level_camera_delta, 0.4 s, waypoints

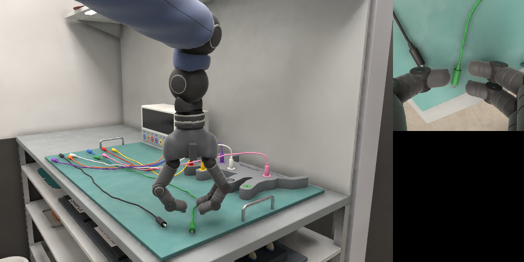R -8 291 627, 3 100 1, 99 -3 13, 20, tips 0 -22 158, 15 20 160, -15 21 160. Base. Camera 1230, 0 19 98, 100 0 0

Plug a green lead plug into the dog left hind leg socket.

R501536494490516503501t500499500i500501500m500500499 B500500500
